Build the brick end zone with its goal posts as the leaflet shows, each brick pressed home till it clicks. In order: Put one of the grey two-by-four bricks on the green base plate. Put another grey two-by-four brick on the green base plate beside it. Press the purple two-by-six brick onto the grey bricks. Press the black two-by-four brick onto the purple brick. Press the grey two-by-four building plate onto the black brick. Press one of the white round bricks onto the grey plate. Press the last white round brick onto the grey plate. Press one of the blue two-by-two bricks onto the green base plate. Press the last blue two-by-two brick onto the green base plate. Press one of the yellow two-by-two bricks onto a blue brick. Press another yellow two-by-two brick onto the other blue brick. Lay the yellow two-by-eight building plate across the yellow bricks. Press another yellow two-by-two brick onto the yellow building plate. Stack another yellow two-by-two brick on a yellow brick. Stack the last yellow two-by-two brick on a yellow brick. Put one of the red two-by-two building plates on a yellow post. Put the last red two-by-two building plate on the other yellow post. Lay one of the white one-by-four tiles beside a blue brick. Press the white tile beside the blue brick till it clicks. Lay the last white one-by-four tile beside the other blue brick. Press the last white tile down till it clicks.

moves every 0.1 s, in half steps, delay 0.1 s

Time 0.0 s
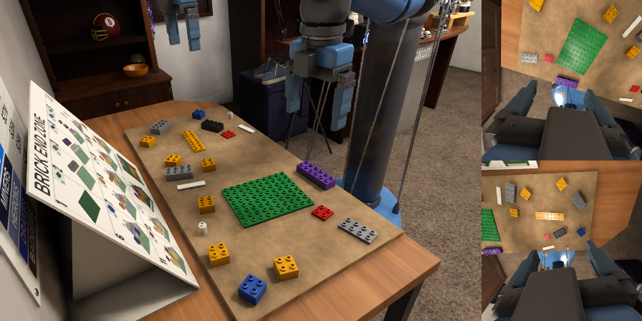C532 R463543464500600500438500578094e520509515 L533559383500600500438500579094e591514435

hold
B501501499
B505503498
L500500500 B510506495
B515509493
B519512491
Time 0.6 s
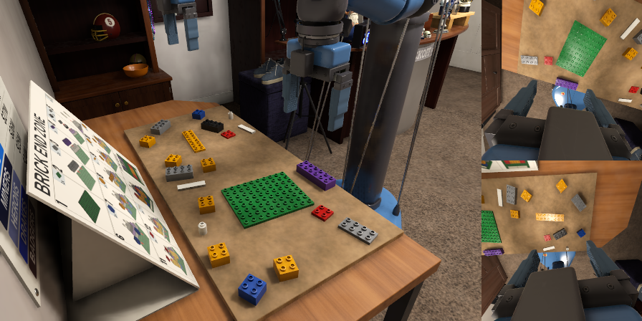C532 R462543463500600500439500579094e519509514 L530559381500600500439500579094e590514433

B523514489
R500500497 B526516487
B528517486
B530517486
B530518485
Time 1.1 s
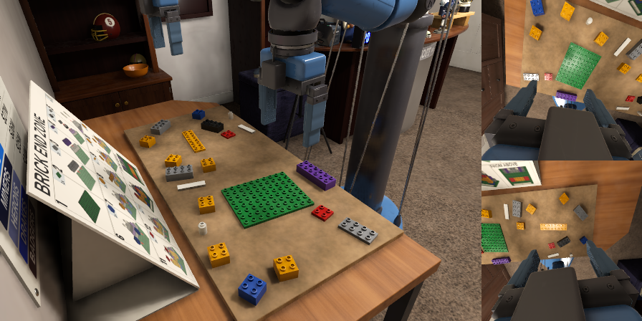C532 R453543455500600500443500582094e513509503 L518559369500600500443500582094e581514420

B530518485
B529518485
B528516487
B525515488
B521513490
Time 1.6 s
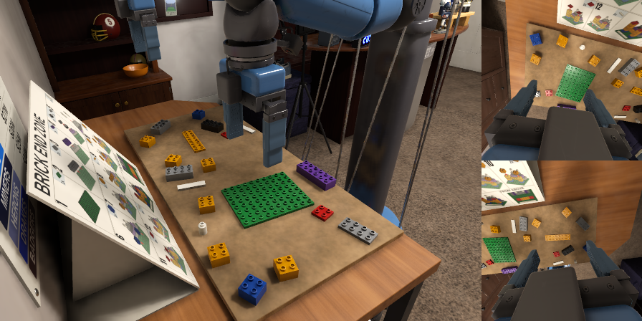C532 R443543446500600500447500585094e505509491 L502560357500600500447500585094e568514404

B517511491
B513508493
B509505495
hold
hold
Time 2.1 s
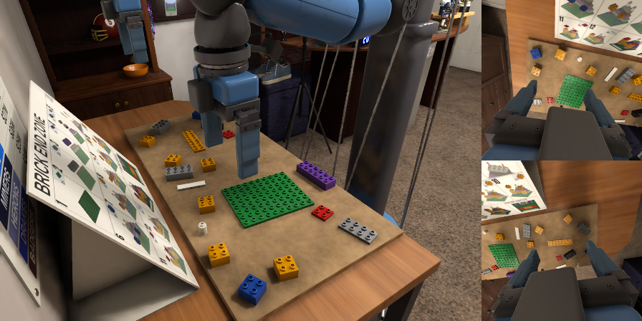C532 R437543442500600500449500586094e500509485 L495560351500600500450500586094e560514396

hold
hold
hold
hold
R499508512500496500500 L490500515500502500500
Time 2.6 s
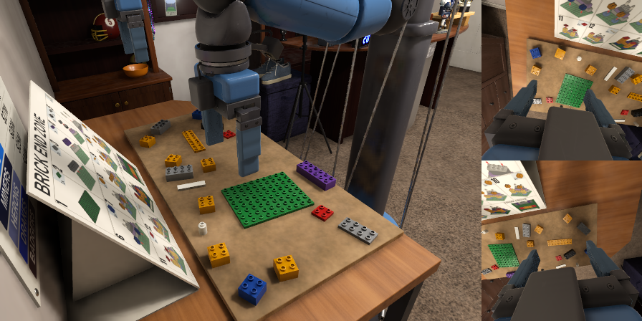C532 R438543443500600500449500586094e500509485 L495559352500600500450500586094e560514396

R498516528500490500460 L478498536500504500460
R497526539500482500460 L467500555500508500460
R498536545500474500460 L459504569500512500460
R497544549500470500500 L455512576500514500500
R498548548500468500463 L451516578500514500460
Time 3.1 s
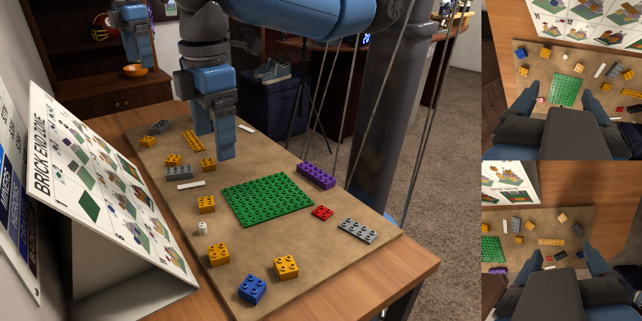C532 R437549450500600500438500579080e503513489 L488560363500600500455500589085e557514400

R498550545500468500500 L451516578500514500474
R498550545500468500500 L451518578502516501500
R498550545500468500500 L453520577502516501500
R497552542500468500500 L453520577500514500500
R498550538500470500500 L452522579500514500500
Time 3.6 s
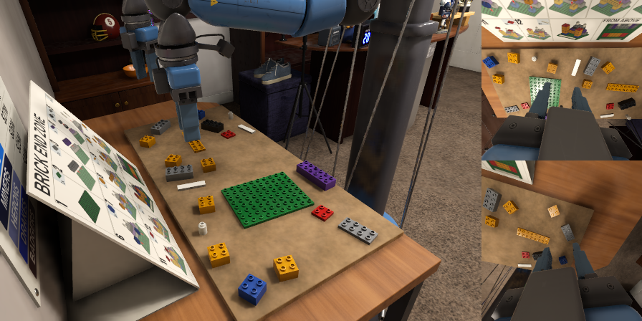C532 R436564464501600500416501554043e507517497 L473566386500600500469500595044e551512408

R499548533502474501500 L453526577502514501500
R498542523502478501500 L458530568502514501500
R501534513500484500500 L464532555500512500500
R501524506500492500500 L476530537499508502500
R500516503 L487526522500506503500
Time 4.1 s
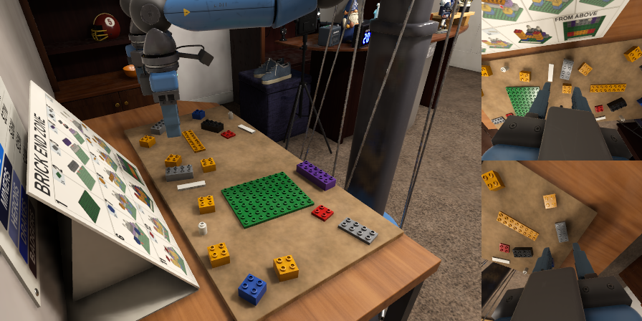C532 R436576470501600500406501535043e509519501 L462574405501600500481500598044e541505415

L495518511
L498508503
L500502500
R500500500
hold
hold
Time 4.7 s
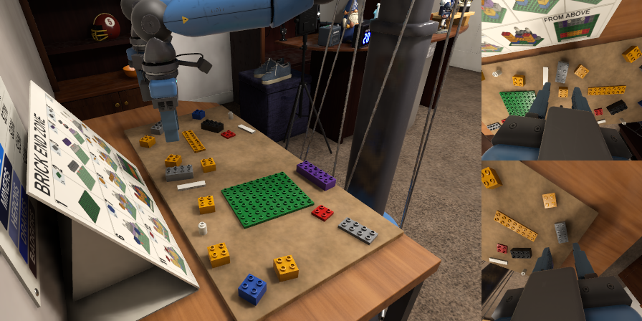C532 R436577470500600500406500535043e509520501 L461577407500600500483500599044e539503416

hold
hold
hold
R502498501
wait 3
R500504500 L500504500
R500516500e502518501 L500516500e497514500
R500532500e502536501 L500530500e498534499
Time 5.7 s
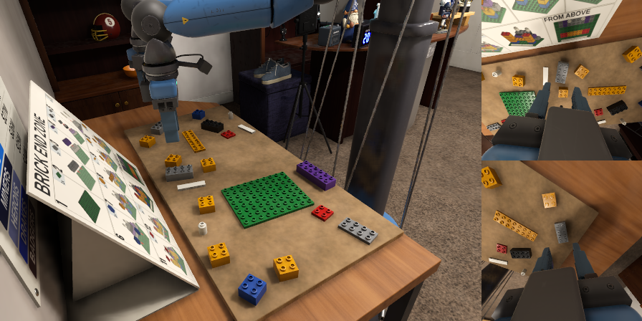C532 R436578471500600500406500535043e509520501 L460578407500600500483500599044e539503416

R500544500e502544501 L500544500e498542499
R498550499e502542501 L500552500e496538499
R500548500e502540501 L500548500e497536500
R500538500e502540501 L500538500e500538500
R503536500e502540501 L502536501e500540500
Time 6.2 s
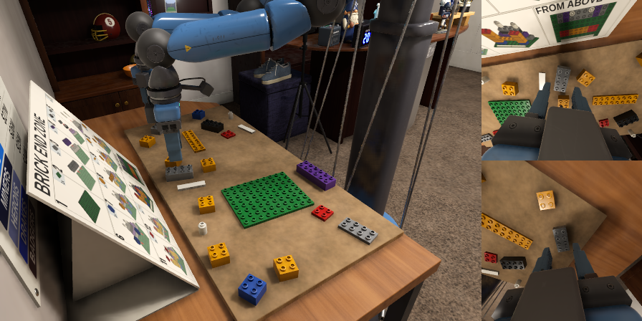C532 R436589471500600500406500535043e509530501 L460590406500600500483500599044e538513416

R503532500e502540501 L502532501e500540500
R500520500e502536501 L500520500e502538501
hold
R500500500
hold
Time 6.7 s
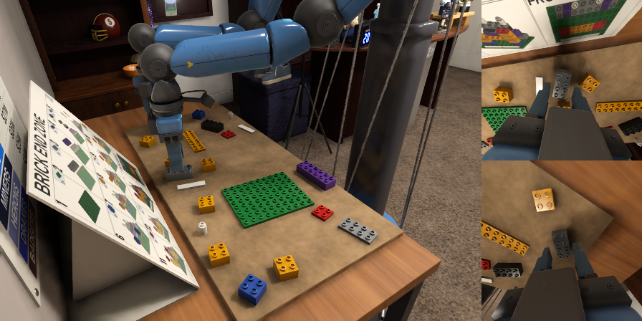C532 R436596470500600500406500535043e509539501 L460596406500600500483500599044e539523416

hold
hold
R500500500 L502516501
L503530500
L501530498
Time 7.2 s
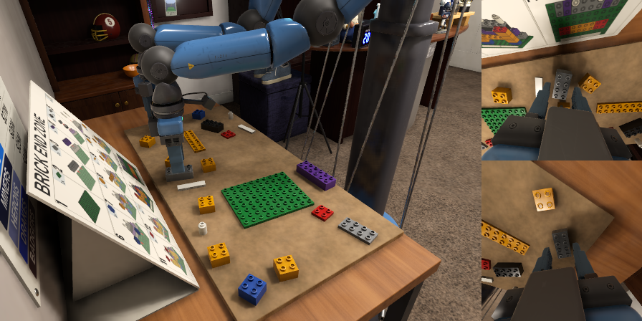C532 R436596471500600500406500535043e510539501 L461599407500600500483500599044e538522416

L500522500
L502516501
L500510500
L500504500
hold
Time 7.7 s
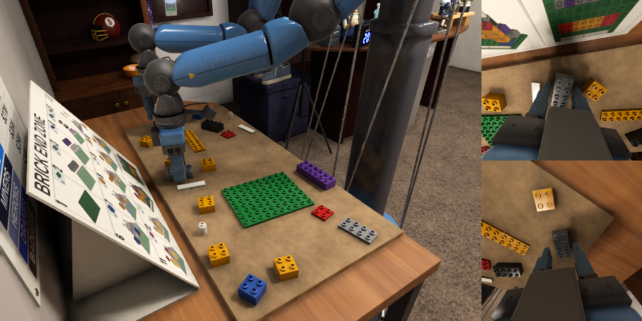C532 R436596471500600500406500535043e509539501 L461604406500600500483500599044e536520416

hold
L500500500498500499460
L500500500498500499460
L500498500500500500460
hold
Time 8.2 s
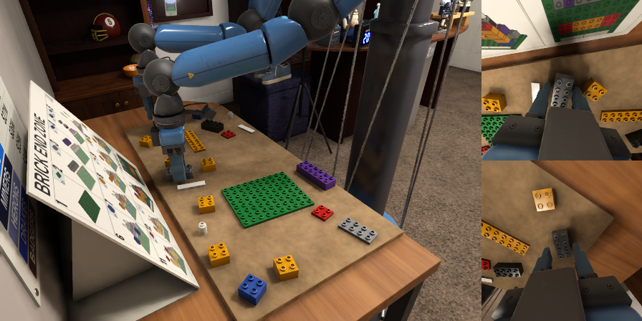C532 R436596470500600500406500535043e509539501 L461604406500600499483501599044e536520416

hold
L500500500500500500469
hold
hold
hold
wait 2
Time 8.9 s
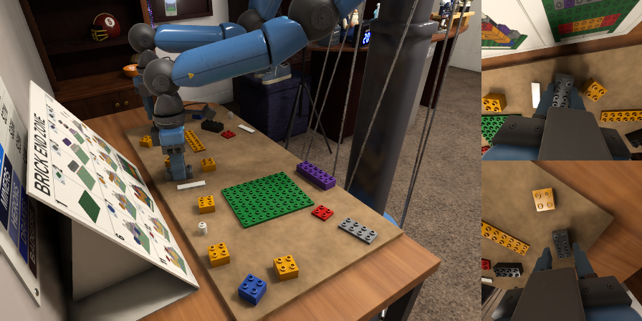C532 R436596471500600500406500535043e509539501 L461604406500600500483500599031e536520416

L504478498500498500500
L513458495500494500500
L534448487500490500500
L556448478501488498500
L576462468501488498500
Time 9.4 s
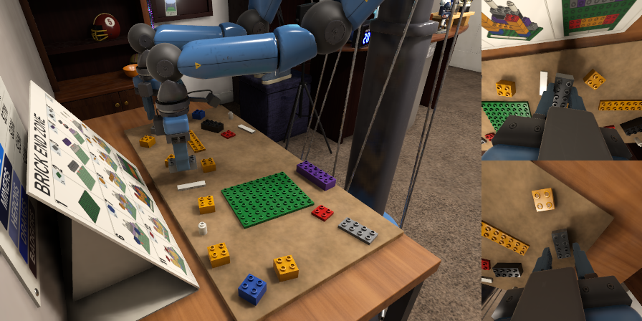C532 R436596471500600500406500535043e509539501 L465595404500600500478500598031e543526416

L591478461500486500500
L596492460500484500500
L596502460500484497500
L584514466500486497500
L568522472500488500500
